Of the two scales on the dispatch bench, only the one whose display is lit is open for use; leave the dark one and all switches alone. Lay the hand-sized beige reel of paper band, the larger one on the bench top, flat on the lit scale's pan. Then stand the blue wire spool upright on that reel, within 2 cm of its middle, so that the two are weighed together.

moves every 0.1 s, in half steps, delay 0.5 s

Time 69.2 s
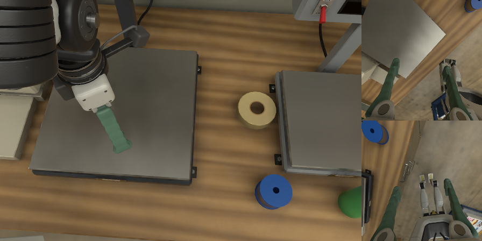C566 R534646219500600500545500410124e541547146 L465622306500600500545500410124e393543287

hold
L513502506500502498500e504498497
L530506514501508494500e510498503
L556514529502514488500e517506520
L582520541504518481500
L595526550503520479500
L602530551503522477500
L602532551505524475500
L599534549504524473500
L597536547504524473500
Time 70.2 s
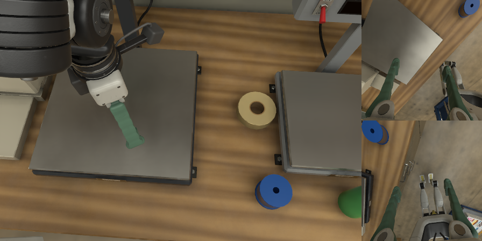C566 R534646219500600500545500410124e541547146 L474624311506600501538499407124e396543288

L595542548504524473500
L595548548504524473500
L593552546504524473500
L591556544505522475500
L586562543505518477500
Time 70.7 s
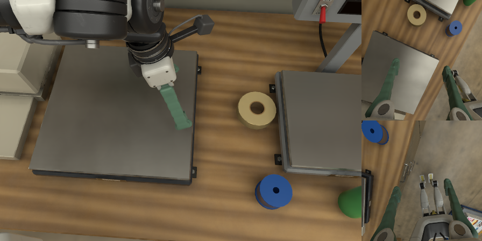C566 R534646219500600500545500410124e542547146 L500633324526596500517495401124e407550300

L582568539504514483500
L580570540502508488500
L580572538503506492500
L577578534501504494500
L570576529
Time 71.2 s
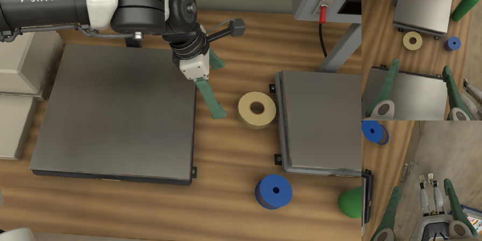C566 R534646219500600500545500410124e542547146 L525647336545589495494497400124e417562312

L559572522501500496500
L542558513
L525540505
L512520500
hold
